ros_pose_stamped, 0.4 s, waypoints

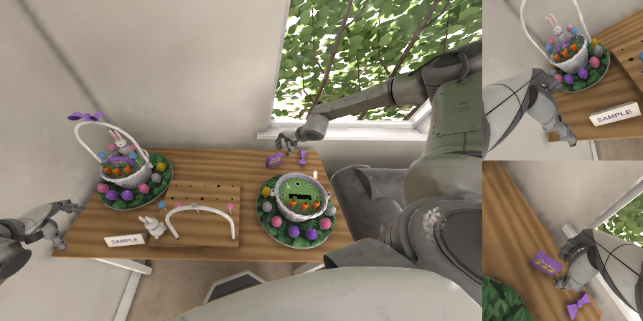R 616 -394 135, -1 0 -100, 98 18 -1, 42, tips 14 22 134, 25 80 135, 7 80 135, -11 43 71. L 465 441 185, 0 0 -100, -100 0 0, 104, tips 9 10 133, 25 -112 135, 6 -113 135, -11 -113 131. Base. Head -17 49. Camera 130 -23 719, 63 -19 -75, -29 -96 0
right_pose: {position: {x: 0.6158, y: -0.3943, z: 0.1350}, orientation: {x: -0.639, y: -0.769, z: 0.003, w: 0.004}}
right_gripper: {position: 0.0419}
right_thumb: {thumb_x: 0.0139, thumb_y: 0.0219, thumb_z: 0.1343}
right_index: {index_x: 0.0254, index_y: 0.0801, index_z: 0.1350}
right_middle: {middle_x: 0.0070, middle_y: 0.0800, middle_z: 0.1354}
right_ring: {ring_x: -0.0106, ring_y: 0.0433, ring_z: 0.0711}
left_pose: {position: {x: 0.4654, y: 0.4410, z: 0.1847}, orientation: {x: -0.708, y: 0.707, z: 0.000, w: 0.002}}
left_gripper: {position: 0.1037}
left_thumb: {thumb_x: 0.0088, thumb_y: 0.0099, thumb_z: 0.1331}
left_index: {index_x: 0.0249, index_y: -0.1125, index_z: 0.1348}
left_middle: {middle_x: 0.0065, middle_y: -0.1126, middle_z: 0.1353}
left_ring: {ring_x: -0.0114, ring_y: -0.1132, ring_z: 0.1313}
base: {forward: 0.0000, left: 0.0000, turn_left: 0.000}
head: {pan: -0.298, tilt: 0.851}

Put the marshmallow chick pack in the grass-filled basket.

right_pose: {position: {x: 0.6515, y: -0.3929, z: 0.1008}, orientation: {x: -0.640, y: -0.768, z: 0.001, w: -0.001}}
right_gripper: {position: 0.0417}
right_thumb: {thumb_x: 0.0143, thumb_y: 0.0219, thumb_z: 0.1343}
right_middle: {middle_x: 0.0069, middle_y: 0.0792, middle_z: 0.1353}
right_ring: {ring_x: -0.0106, ring_y: 0.0432, ring_z: 0.0707}
left_pose: {position: {x: 0.4649, y: 0.4412, z: 0.1847}, orientation: {x: -0.708, y: 0.707, z: -0.001, w: 0.002}}
base: {forward: -0.0001, left: 0.0002, turn_left: 0.000}
head: {pan: -0.296, tilt: 0.851}
